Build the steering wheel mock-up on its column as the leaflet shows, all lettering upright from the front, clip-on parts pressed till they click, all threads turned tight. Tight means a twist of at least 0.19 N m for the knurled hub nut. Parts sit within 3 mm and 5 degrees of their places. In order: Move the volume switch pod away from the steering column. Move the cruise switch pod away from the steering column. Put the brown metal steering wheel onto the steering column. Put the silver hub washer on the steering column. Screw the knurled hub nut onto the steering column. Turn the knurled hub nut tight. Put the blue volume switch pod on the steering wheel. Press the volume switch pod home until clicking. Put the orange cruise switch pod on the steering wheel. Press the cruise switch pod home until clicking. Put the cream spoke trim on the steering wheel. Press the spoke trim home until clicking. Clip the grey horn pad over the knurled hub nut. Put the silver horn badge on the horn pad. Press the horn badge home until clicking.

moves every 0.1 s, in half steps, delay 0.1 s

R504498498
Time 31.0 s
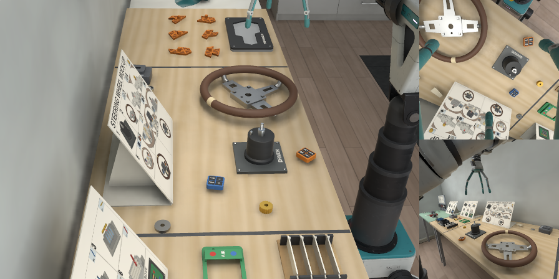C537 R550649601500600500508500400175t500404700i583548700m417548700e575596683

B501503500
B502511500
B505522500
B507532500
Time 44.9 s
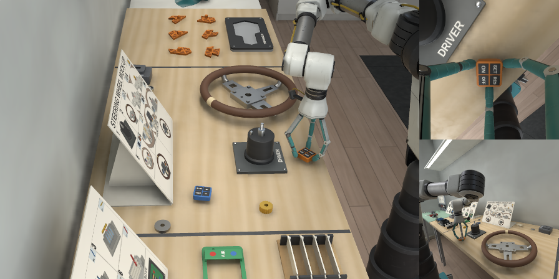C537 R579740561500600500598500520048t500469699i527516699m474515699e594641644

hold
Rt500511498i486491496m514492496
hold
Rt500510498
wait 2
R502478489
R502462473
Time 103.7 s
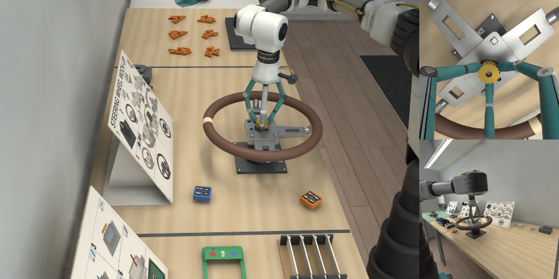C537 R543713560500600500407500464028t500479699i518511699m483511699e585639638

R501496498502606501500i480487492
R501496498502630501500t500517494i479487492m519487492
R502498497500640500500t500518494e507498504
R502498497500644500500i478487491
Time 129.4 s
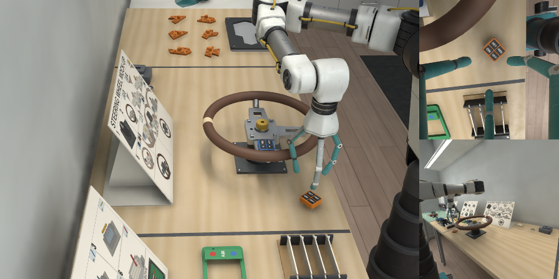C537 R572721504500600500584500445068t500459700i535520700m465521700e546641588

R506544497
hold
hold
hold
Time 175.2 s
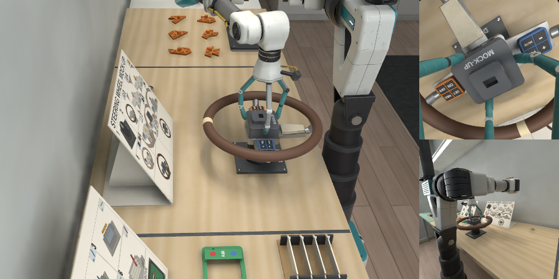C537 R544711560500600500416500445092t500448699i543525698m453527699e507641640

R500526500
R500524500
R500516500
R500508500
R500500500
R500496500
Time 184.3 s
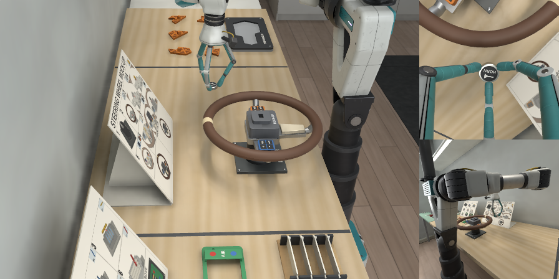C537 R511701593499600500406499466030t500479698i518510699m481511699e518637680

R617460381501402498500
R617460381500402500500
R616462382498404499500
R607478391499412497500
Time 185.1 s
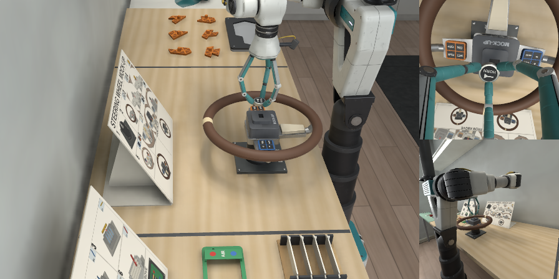C537 R541697561500600501467501405030t500478699i518510699m480510699e507634641

R507526492
R504514498
R504504498498500499500
hold
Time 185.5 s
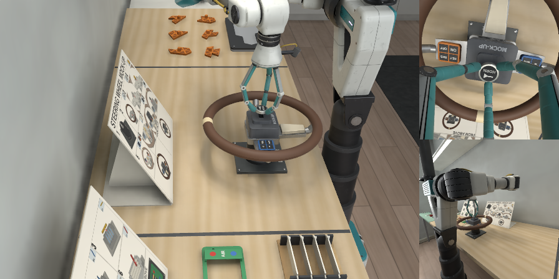C537 R542701560500600500469500405030t500478699i518510699m480510699e507636641

hold
R502504497500496500500
R503510495
R501516494500496500500
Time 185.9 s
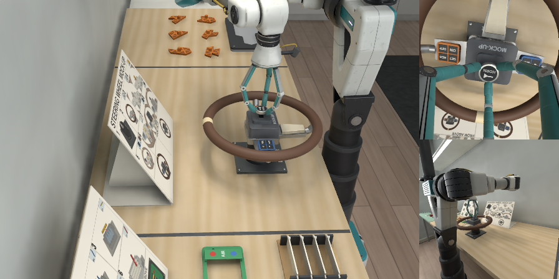C537 R542701560500600500470500405030t500478699i518510699m480510699e507637641

R503518495
R502514497
hold
hold
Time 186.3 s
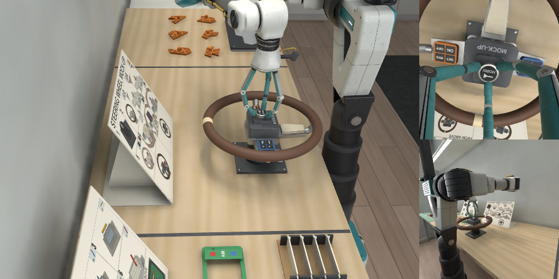C537 R542704560500600500471500404030t500478699i518510699m480510699e507638641

hold
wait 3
Ri491494497m511495497
R502500497
hold
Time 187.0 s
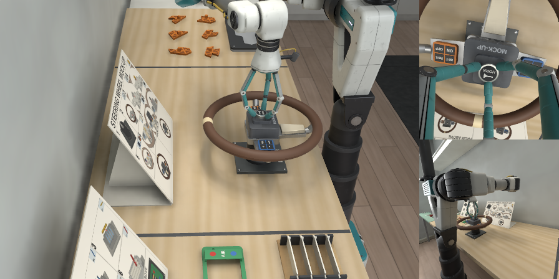C537 R542704560500600500471500404030t500478699i518509699m480510699e507638641

hold
Rt500504499i495498499m505498499
Rt500501500i500501500m500501500
Rt500499500i501501500m499501500
Rt500498500i501501500m499501500
Rt500498500i502501500m498501500
R503500499t500498500i502501500m498501500
Rt500497500i503501500m498501500
Rt500498500i503501500
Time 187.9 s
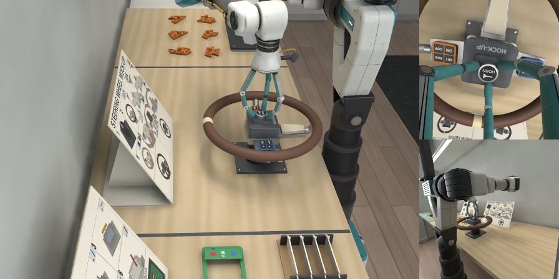C537 R542704560500600500471500404039t500473699i522511699m477512699e507639641

Ri503501500
Ri502501500m499501500
R501492498i501501500
R500480500
R500474500
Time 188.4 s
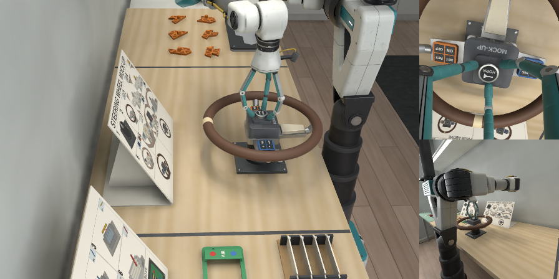C537 R542703560500600500471500404041t500473699i524512699m476513699e507638641

Ri500501500m499501500
R501488498t500499500
Ri501501500
hold
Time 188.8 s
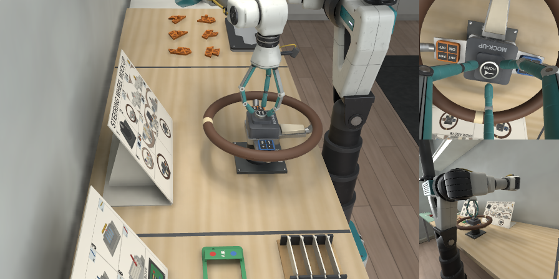C537 R542701560500600500471500404043t500472699i524513699m475513699e507637641

hold
Rt500503500i498499500m502500500
Rt500508500i493496500m507497500
Rt500512500i490495500m510495500
Rt500512500i490495500m509494500
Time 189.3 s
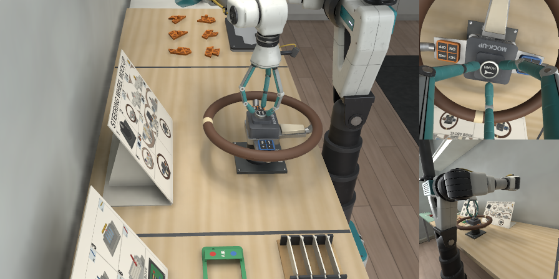C537 R542701560500600500471500404024t500482699i517509699m483510699e507637641

Rt500504499i495498499m504498499
Rt500515495i481489493m519489493
Rt500501501i498499501m503499501
Rt500509497i489494496m511494496
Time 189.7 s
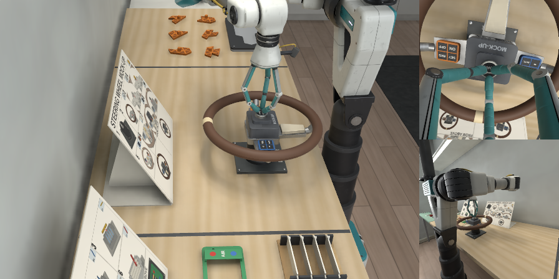C537 R542701560500600500471500404001t500492697i506503697m494503696e507637641

R503500499t500495502i506503503m495503503
R503506499i505503502m495503502
R503512499
R503516499
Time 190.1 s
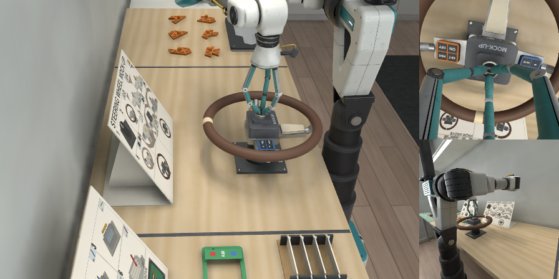C537 R542702560500600500471500404011t500488699i510506699m490506699e507637641

R503518499
R503526499i501501501
R501530498t500499501m499500501e501512503
R502530497t500503499i496498499m503498499e500512504
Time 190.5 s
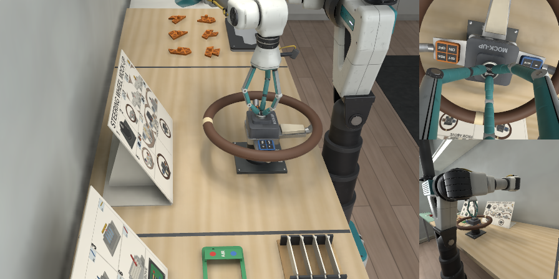C537 R542702560500600499471500404011t500488698i510506698m490506698e507638642

R502530497502500501500t500509497i488493496m512493496
Rt500517494i478487491m522487491
Rt500526490i468481484m531482484
Rt500525490i470483483m530484483
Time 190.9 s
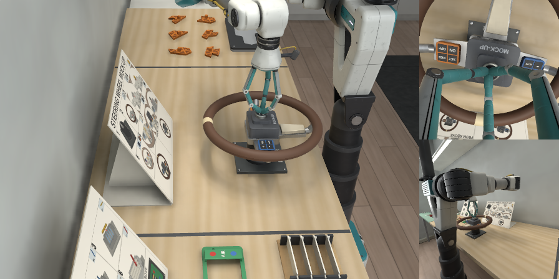C537 R542703561500600500471500404000t500494695i504502695m496501695e507637641

Rt500521492i474485486m526486486
R500516496t500515494i479488489m521489489
R500502496t500496501i500500499m501501499
R500484496t500473504i524514504m477515504
R500464496t500465505i532519505m469520505
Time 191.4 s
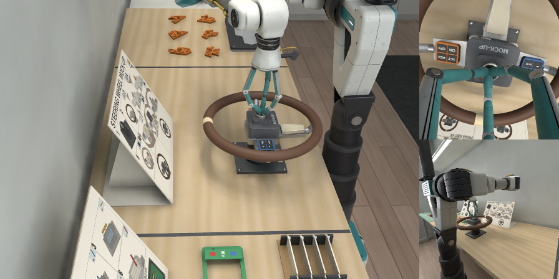C537 R542703560500600500471500404009t500487696i509504696m491504696e507637641

R505440499t500465504
R507420500t500488501
R509404501t500499500
R512396500
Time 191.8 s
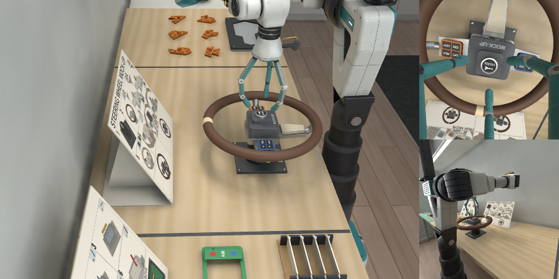C537 R542692560500600500471500404070t500456700i535520700m465520700e507631641

R514390499t500502500
R519390499
R519400499e514430499
R517420498e519422507
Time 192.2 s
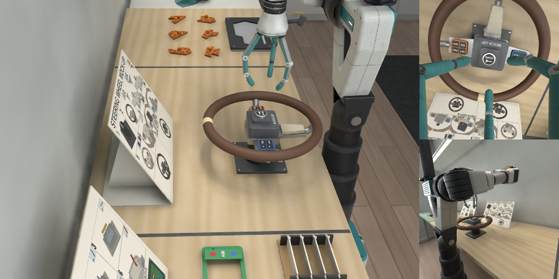C537 R544674561500600500471500404069t500458700i535520700m465520700e509621639

R513444498e517436510
Re512460511
hold
hold
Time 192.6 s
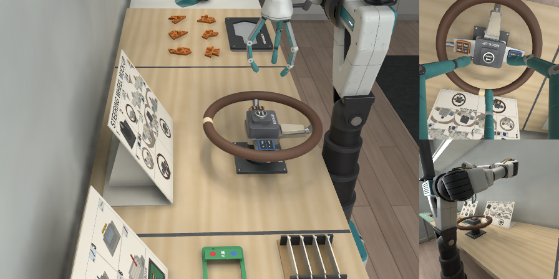C537 R545667561500600500471500404069t500458700i535520700m465520700e511612640

hold
R504498498
hold
hold
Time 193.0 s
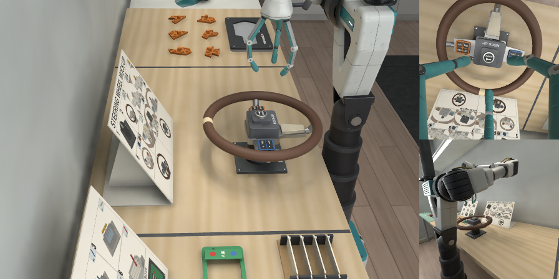C537 R545667561500600500471500404069t500458700i535520700m465520700e512612640

hold
hold
hold
hold
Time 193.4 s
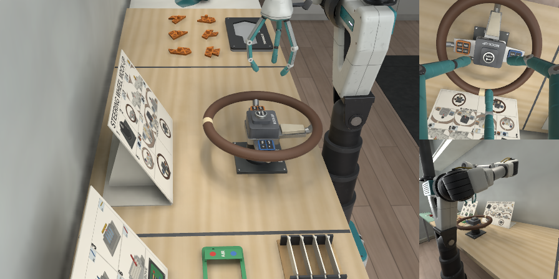C537 R546667561500600500471500404069t500458700i535520700m465520700e512612640

done
